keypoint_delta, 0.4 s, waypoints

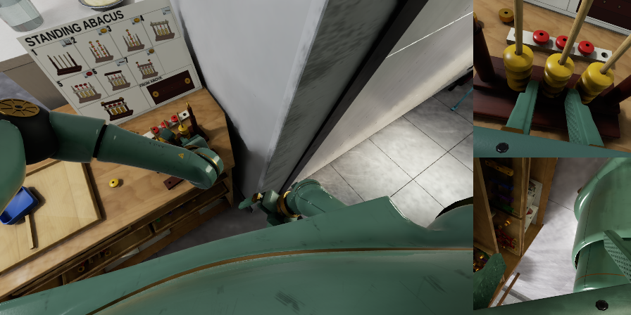R 63 647 119, -57 82 -6, 75 48 -46, 110. L -181 527 311, -51 58 64, 78 0 62, 31. Camera 1324, 0 89 45, 100 0 0

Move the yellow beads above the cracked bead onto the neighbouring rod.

R500500500 L490501513
